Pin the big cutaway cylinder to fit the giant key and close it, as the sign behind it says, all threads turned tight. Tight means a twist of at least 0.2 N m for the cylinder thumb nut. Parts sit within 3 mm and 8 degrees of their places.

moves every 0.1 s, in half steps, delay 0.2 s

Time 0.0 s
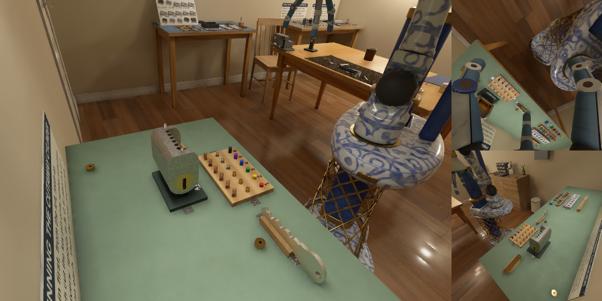C535 R567533470499600500580501440142t500418647i571541647m429541647e647485462

hold
B503499495
B509496483
B518491467
B526486452
B532483440
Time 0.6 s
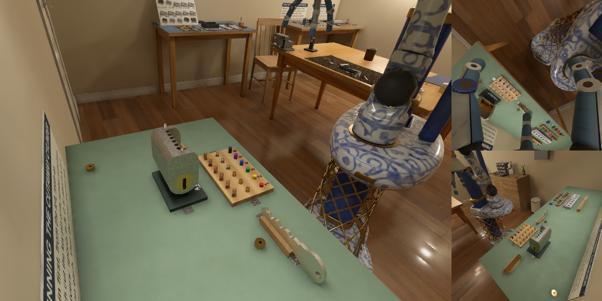C535 R565533471499600500578501437142t500418647i571541647m429541647e646485461

B536481432
B537480429
B536480431
B534482437
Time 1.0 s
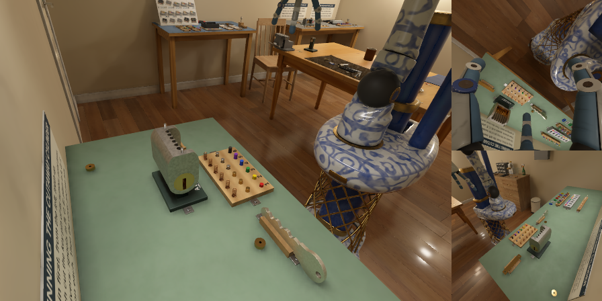C535 R555533479499600500565501424142t500418647i571541647m429541647e634485455

B529485447
B521490462
B511494478
hold
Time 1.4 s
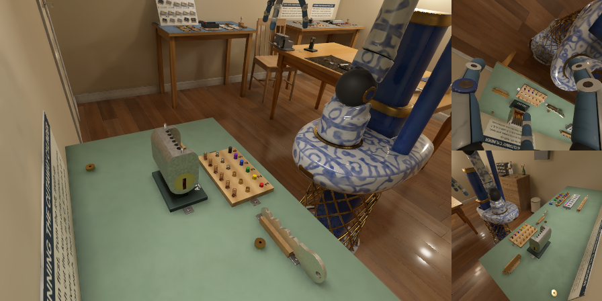C535 R547533488499600500551500414142t500418647i571541647m429541647e620485451

hold
hold
hold
hold
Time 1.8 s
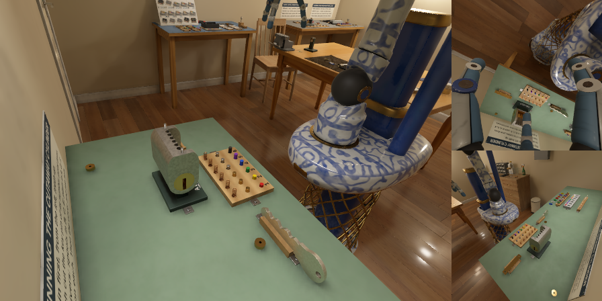C535 R547533490499600500549501413142t500418647i571541647m429541647e617485450

hold
R501506484500502500500t500505500i496498500m504498500
R501516465500506502500t500510500i491495500m509495500
R504526438497510504500t500511500i490494500m510494500
R504536415495514505500t500510500i491495500m509495500
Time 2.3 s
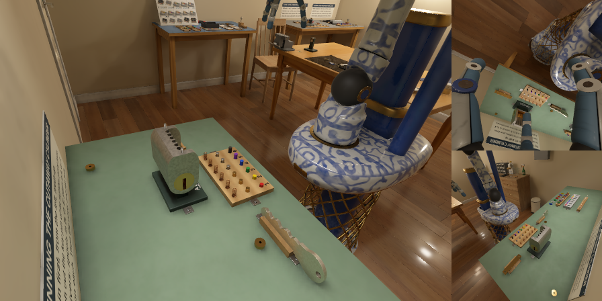C535 R546534487499600500548501412141t500421647i568539647m432539647e619486450

R503542403495516505500t500507500i491495500m509495500
R503544401495516505500t500505500i491495500m509495500
R504544399495516505500t500505500i491495500m509495500
R504544399495516507500t500506500i491495500m509495500
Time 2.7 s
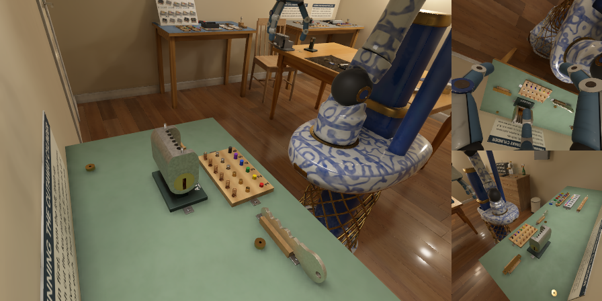C535 R547541472496600498540500409117t500433647i557533647m443533647e627488450

R504544397495516507500t500507500i491494500m509495500
R504544397493516507500t500508500i491494500m509494500
R504544399493516507500t500508500i490494500m510494500
R504546399493516505500t500508500i490494500m510494500e511504486
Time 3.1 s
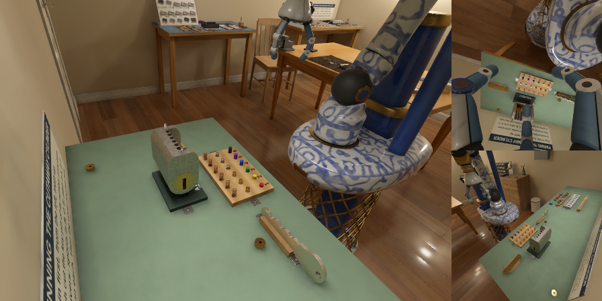C535 R547551448491599497528500404092t500442647i545526647m455526647e635491448

R504544399493516505500t500508500i489494500m511494500e505500485
R504544399493516507500t500509500i489494500m511494500
R504544399493516507500t500512499i489494499m511494499
R504544399493516507500t500512499i495497499m507496499
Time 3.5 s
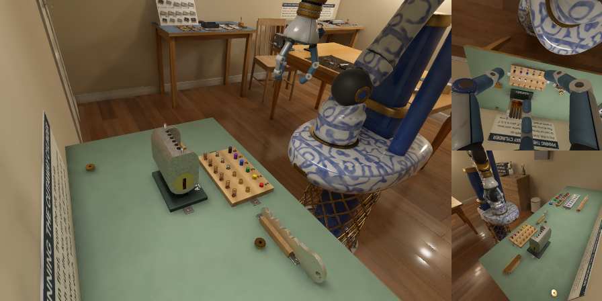C535 R548560429487599495518497402070t500451647i535520647m465520647e636492446

R504544399493516505500t500512500i495497500m505497500
R504544399493516507500t500512500i496498500m504498500
R502542398493516507500t500503500i499499500m501499500
R502544396493516507500t500507498i488493496m512493496
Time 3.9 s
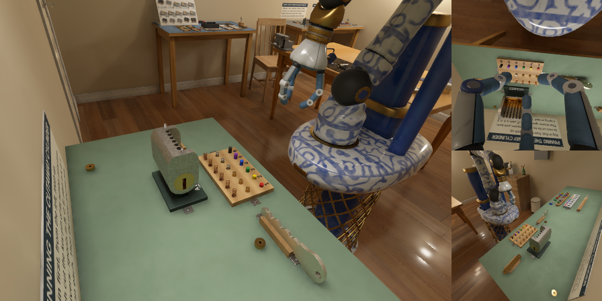C535 R548569408482598494506495400046t500465646i525515646m475514646e633490443

R502544398493516505500t500502500i498499500m501499500
R502544398493516507500t500504499i496498498m504498498
R502542396493514507500t500511496i488493494m511493494e428482453
R504544397495514507500t500500501i502501501m498501501e407484453
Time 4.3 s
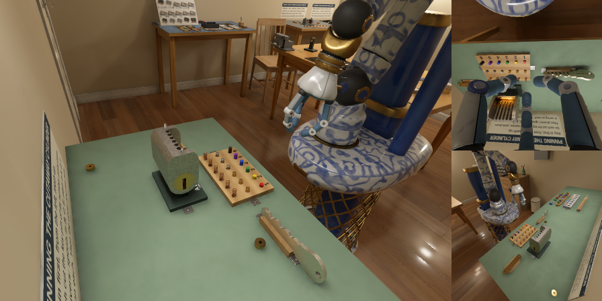C535 R549579387476597494494492401029t500473646i518510645m483510645e623485437

R504544399495516505500t500503499i497498499m503498499
R502540398491516504500t500496503i509505504m491505504e317502476
R500536398489514506500e317522466
R502538405491512506500
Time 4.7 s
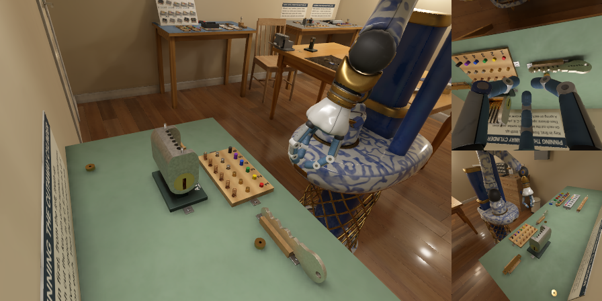C535 R550588367471596495483490402023t500477645i515509644m485509644e602482428

R503532425495510505500t500499500
R502522449495508503500
R499510473
R500504488
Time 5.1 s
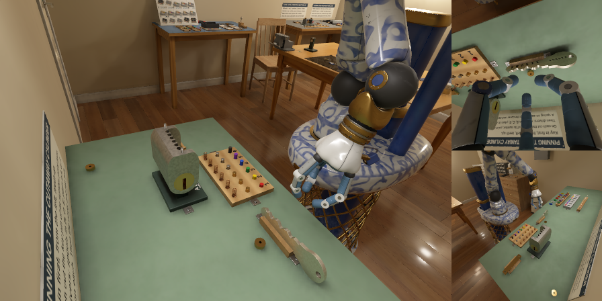C535 R550596348468594494474485405033t500475647i521512646m479512646e572488418

R501502496500500502500
R500500498
hold
hold
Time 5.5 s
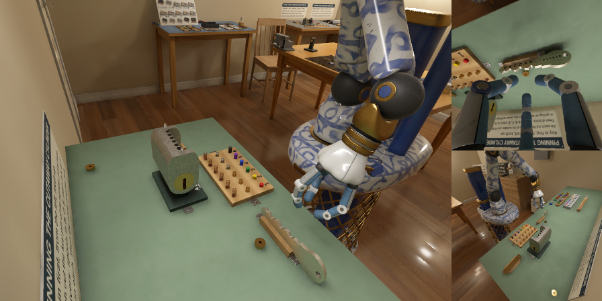C535 R550597344467594493473483405033t500475646i521512647m479512647e569490414

R501502494500506500500
R500504488502512498500
R503508476505522497500
R504512468505530497500
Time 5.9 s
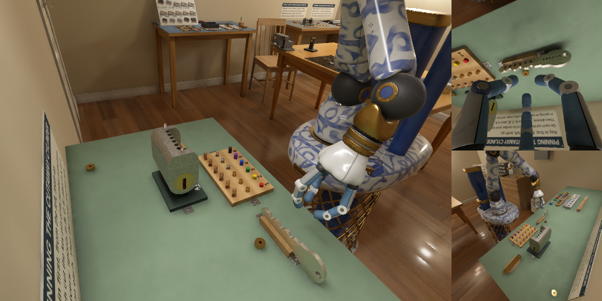C535 R550597344466594494471483406033t500475646i521512647m479512647e569490413

R505516462507534497500
R505516462507534497500
R505516462507534497500
R505514462507536497500
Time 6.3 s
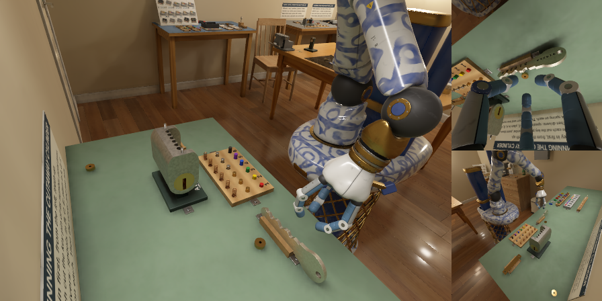C535 R551600338468595504453488413033t500475646i521512647m478512647e564496404

R505514462507536497500
R505516462507534497500
R505516464507534497500e490550449
R503516466507534497500e491550451
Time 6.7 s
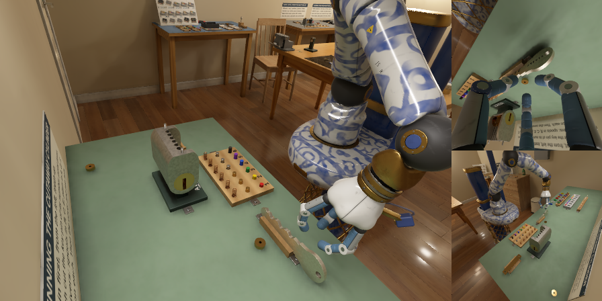C535 R552603330473595517432494427033t500475646i521512647m478512647e561505391

R502516470505530497500e496542458
R502516478504522499500e500532469
R499530494502514500500e496526481
R493542505500508500500
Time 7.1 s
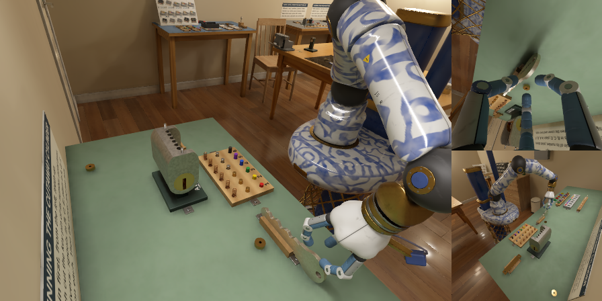C535 R553606323481594527416499446033t500475646i521512647m478512647e559515381

R492542511
R494532509
R496520507
R497510504
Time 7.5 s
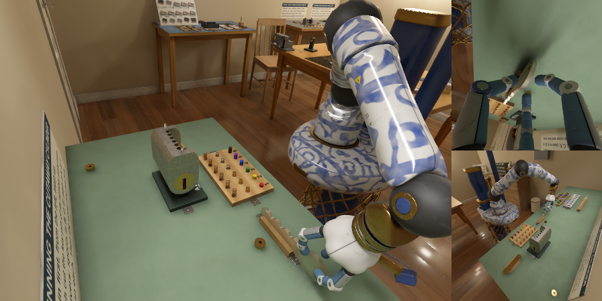C535 R552614323484594530412500452033t500475646i521512647m478512647e558520378

hold
R500500500
hold
hold
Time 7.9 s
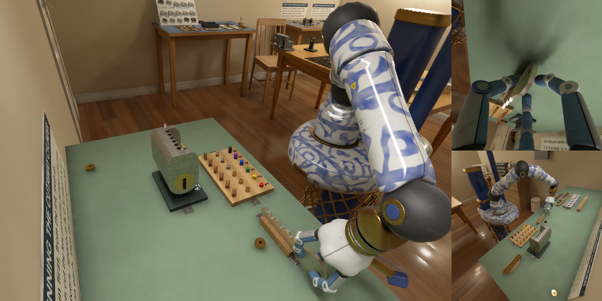C535 R551617324484594529412500452033t500475646i521512647m478512647e557520378

R500502502t500502500i498499500m502499500
R499506504t500505500i496498500m504498500
Ri496498500m504498500
Rt500505500i496498500m504498500
Rt500505500i496498500m504498500
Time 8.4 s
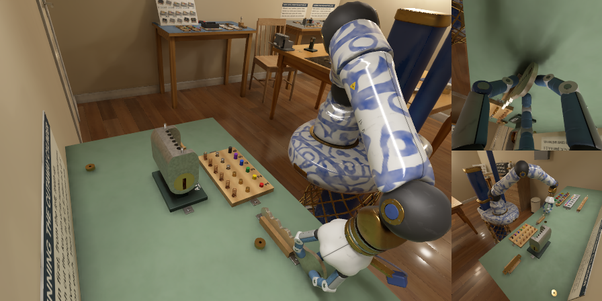C535 R551618325483594529412500452030t500477646i520511647m480511647e557520378

Rt500505500i496497500m504498500
Rt500505500i496497500m504498500
Rt500505500i495497500m504498500
Rt500505500i495498500m505497500
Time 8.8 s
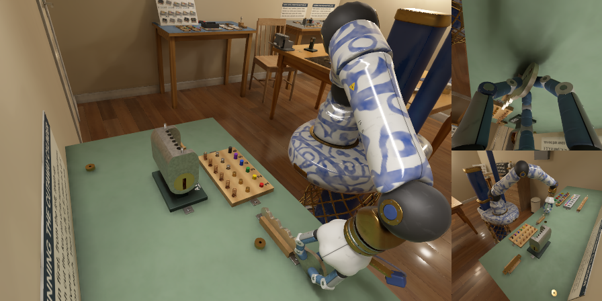C535 R551618325483594529412500452018t500484646i515509647m485509647e557520378

Rt500499500i500500499m505497500
Ri501500499m505497499
hold
Rt500514494i486491493m512492492
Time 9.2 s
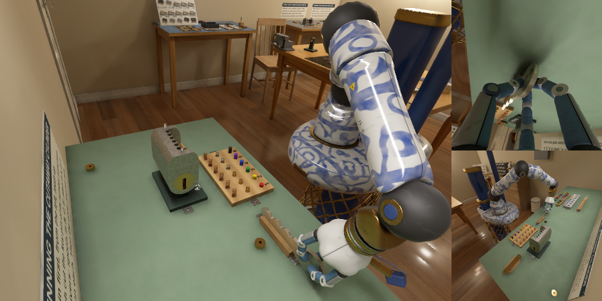C535 R551618325483594529412500452011t500486647i511508647m489507647e557520378

Rt500525486i473484481m523485481
Rt500531480i468481472m529481472
Rt500530480i473481475m527481474
Rt500529481i472482474m528481473
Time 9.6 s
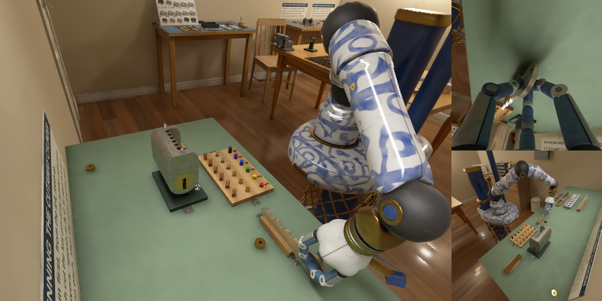C535 R551618325484594529412500452003t500487646i506506644m495506645e557520378

R500496500t500528481
R500482500504500503500
R500466498507498504500
R498452498509498506500
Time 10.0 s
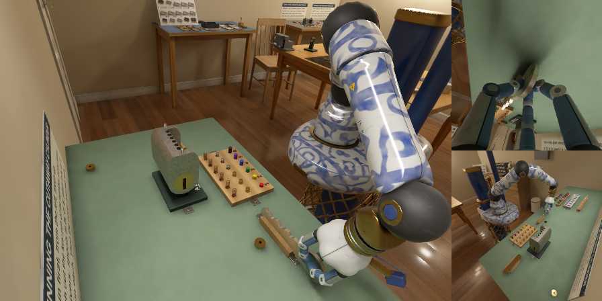C535 R551618325484594529412500452002t500488646i505506644m495506644e557520378

R492448500511498506500
R469460502509500504500
R443478501
R414494503e468518506
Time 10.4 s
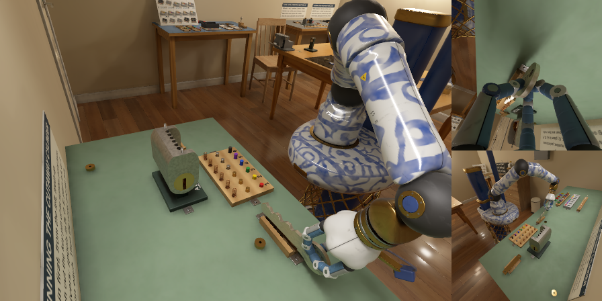C535 R551609325480592535413500451002t500488646i505506644m495506644e560519378

R397498504e460526506
R387500506
R389502505
R393500503
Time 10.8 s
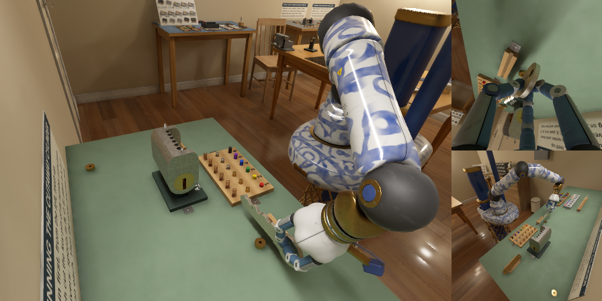C535 R534606325480591537413500451002t500488646i505506644m495506644e554522379

R402500503
R426500504
R451500503
R473498501
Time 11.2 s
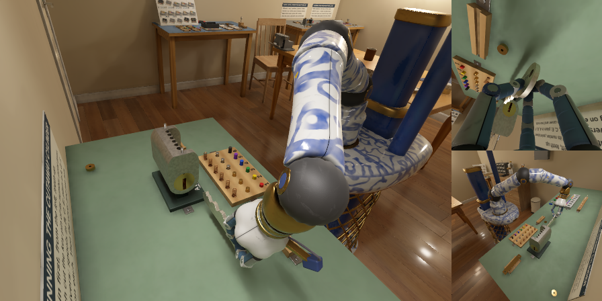C535 R510607326480591537413501451002t500488646i505506644m495506644e547531378

R488500500
hold
hold
hold
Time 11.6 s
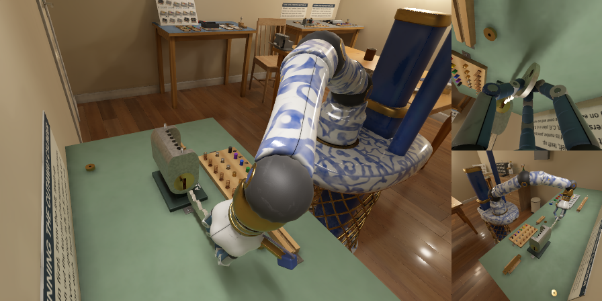C535 R504607327480591537413500451002t500488646i505506644m495506644e546533378

hold
R494502511508500502500
R488506522512498502500
R490506520510498502500
R495502513
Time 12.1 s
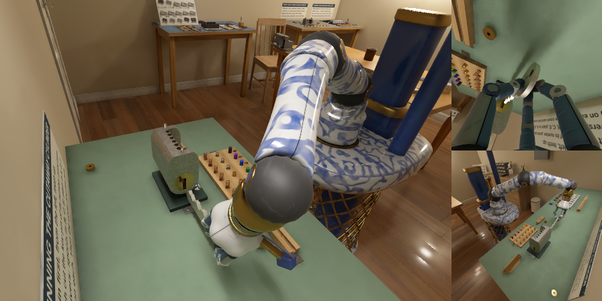C535 R504607327479590538413500451002t500488646i505506644m495506644e546533378

hold
hold
hold
R499500504
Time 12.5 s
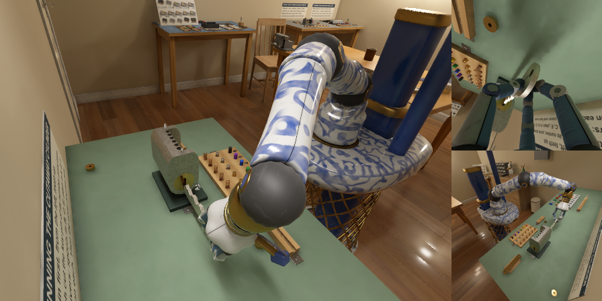C535 R502608330478588542413502450002t500488646i505506644m495506644e546533378

R498500508
R498500510
R496498507
R496498507
R496498509
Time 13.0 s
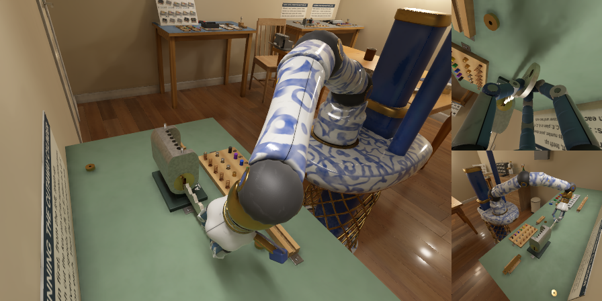C535 R502608332478588542413502450002t500488646i505506644m495506644e546533379

R496498509
R494498509
R496498507
hold
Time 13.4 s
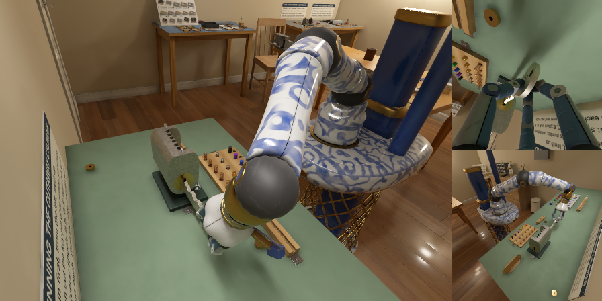C535 R501608334478588541413502450002t500488646i505506644m495506644e545531380

hold
hold
R491498515
R482498531e483488525
R472498548500502500500
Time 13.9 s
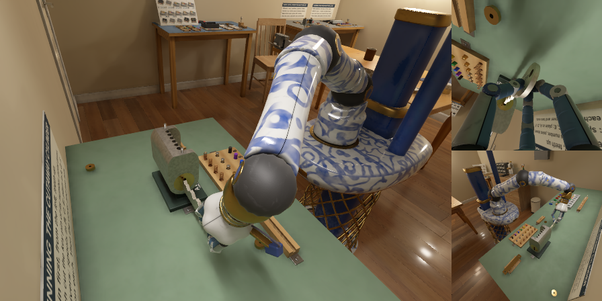C535 R501608334478588542413502450002t500488646i505506644m495506644e545531381

R469498555
R466498559
R466498561
R466498561
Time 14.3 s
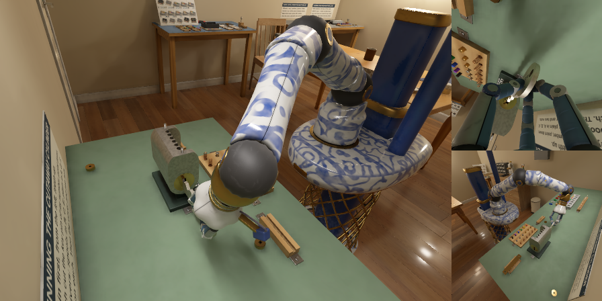C535 R496608343478588542413502451002t500488646i505506644m495506644e541527387

R468498557
R474498548
R481498535
R485498526
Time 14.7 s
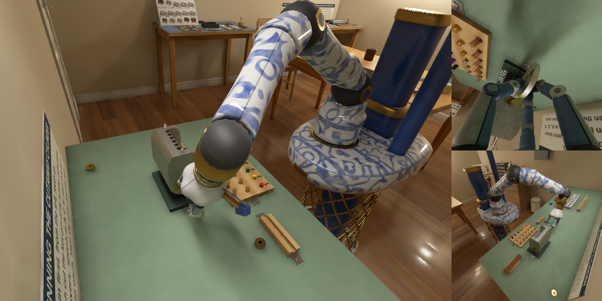C535 R489608355478588541413502451002t500488646i505506644m495506644e538522396

R490500518
R496500509
R496500507i473481474
R496500507
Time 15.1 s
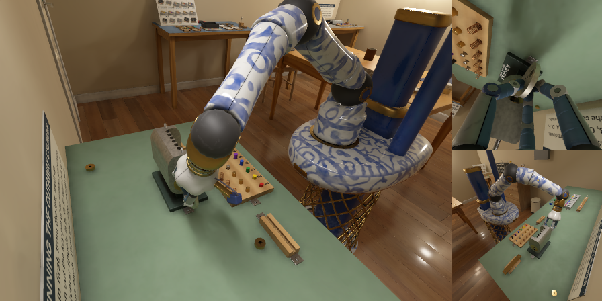C535 R486608361478589541413502451002t500488646i505506644m495506644e538520399

hold
R500498502500500500500
hold
hold
hold
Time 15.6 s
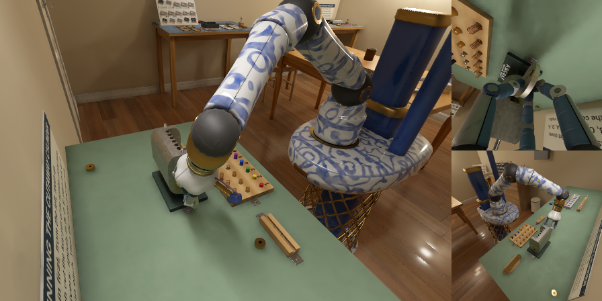C535 R486608361479589541413502451002t500488646i505506644m495506644e538520399

R500498500
hold
Ri474481474
Rm527481472
Ri475481474m526481472
Rm525481473
Ri476481474
Ri477481474m524481473
Ri478481475
R500500502t500516491i489489488m512488488
R497500506498500500500t500501500i504499500m496499500
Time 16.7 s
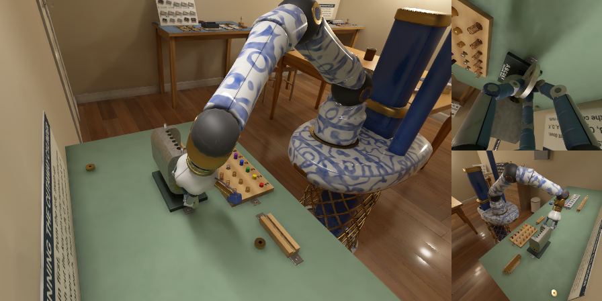C535 R486608361479589541413502451002t500488646i505506643m495506644e538520399

R496500507t500499500i507500501m493500501
R496500507t500498500i507500501m492500501
Ri505500501m495500501
Rt500498499i502500500m497501500
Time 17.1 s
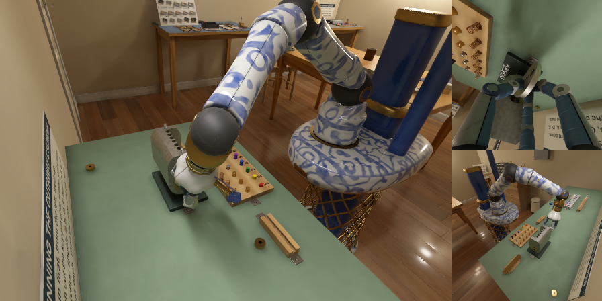C535 R485608361479589540413501451007t500486647i508507643m492507644e537520400

R503492496t500495500i505502502m495503501
R506478489t500494500i506502503m494503502
R513462484t500497501i506502503m495502502
R524450482
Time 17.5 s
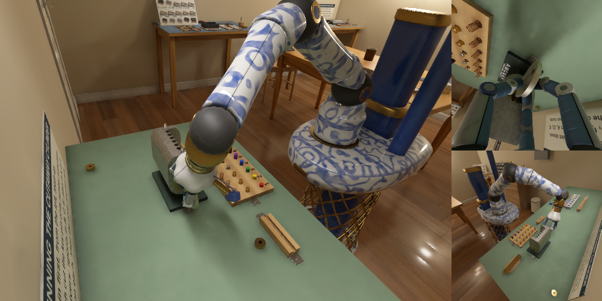C535 R485607361479589540413502451016t500483646i513508644m486508644e538520400

R543452488
R569466503
R584480519500498498500
R584490531497492495500
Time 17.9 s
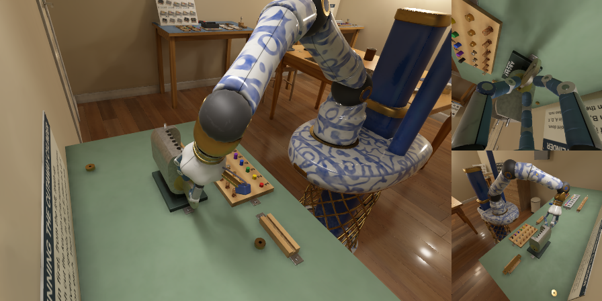C535 R490599358479589540413501451025t500480647i518510647m482510646e542515400

R570498538494486491500i499500500e531450551
R552504545491478486500m501500500e523456560
R535510548489472484500
R527512550489470484500
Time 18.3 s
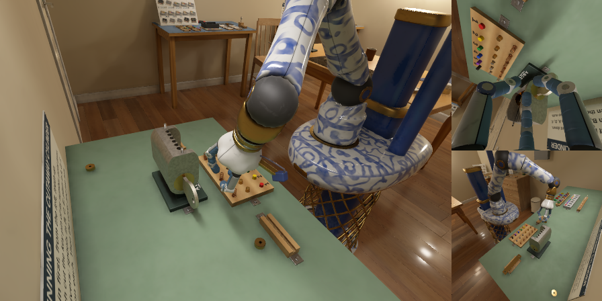C535 R507596363478590537416502446025t500480647i518510647m482510646e550503407

R525512550487468483500
R523514551487468481500
R523514549487468481500
R523514549487468483500
